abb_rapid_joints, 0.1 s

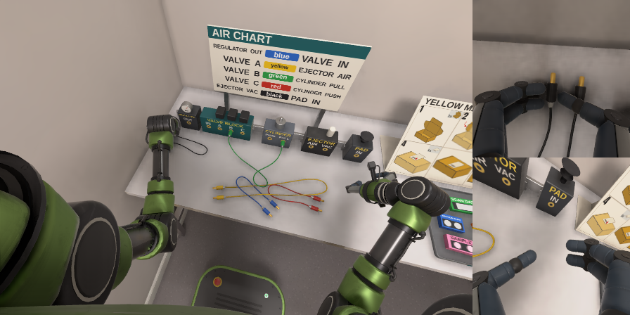R joints 23 -1 123 33 -107 42, 532 -335 111, 69 -18 -70, 26 -85 46, 40, tips 0 -29 129, 12 28 130, -12 28 130. L joints 20 12 91 2 -60 151, 590 441 3, 2 31 -95, 100 -5 1, 17, tips 0 17 129, 12 -16 131, -12 -16 129. Torso joints 639. Base. Camera 99 16 781, 52 13 -84, 24 -97 0
T_ROB_R: MoveAbsJ [23.2,-1.1,122.5,33.0,-106.7,42.4], vmax, fine, tool0;
T_ROB_R: g_MoveTo 40.0;
T_ROB_R: Set_thumb [0.0,-29.1,129.4];
T_ROB_R: Set_index [11.5,28.2,130.2];
T_ROB_R: Set_middle [-11.5,27.8,130.4];
T_ROB_L: MoveAbsJ [19.7,12.5,90.8,2.0,-59.5,150.6], vmax, fine, tool0;
T_ROB_L: g_MoveTo 16.7;
T_ROB_L: Set_thumb [0.0,17.5,129.5];
T_ROB_L: Set_index [11.5,-16.4,130.6];
T_ROB_L: Set_middle [-11.5,-16.2,129.1];
Set_torso [638.9];
Set_base [0.0,0.0,0.0];

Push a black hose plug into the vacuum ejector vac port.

T_ROB_R: MoveAbsJ [23.1,-1.0,122.4,32.9,-106.7,42.4], vmax, fine, tool0;
T_ROB_R: g_MoveTo 39.7;
T_ROB_R: Set_thumb [0.0,-28.9,129.3];
T_ROB_R: Set_index [11.5,28.3,130.2];
T_ROB_R: Set_middle [-11.5,28.1,130.4];
T_ROB_L: MoveAbsJ [19.5,12.5,90.3,1.7,-59.1,151.0], vmax, fine, tool0;
T_ROB_L: g_MoveTo 8.7;
T_ROB_L: Set_thumb [0.0,12.5,129.5];
T_ROB_L: Set_index [11.5,-11.4,130.6];
T_ROB_L: Set_middle [-11.5,-13.5,130.3];
Set_base [0.1,0.0,0.0];
